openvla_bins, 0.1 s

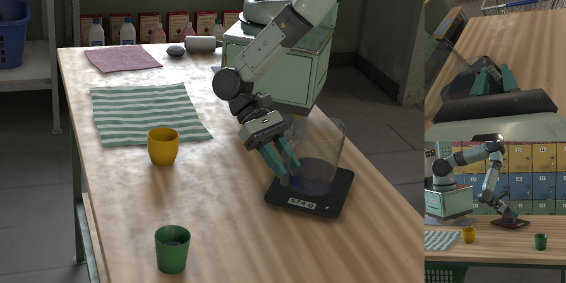R 160 56 1472, 51 82 -25, -79 33 -52, 30. Camera 829, 6 -88 -47

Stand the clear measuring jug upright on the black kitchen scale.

128 128 128 128 128 128 82
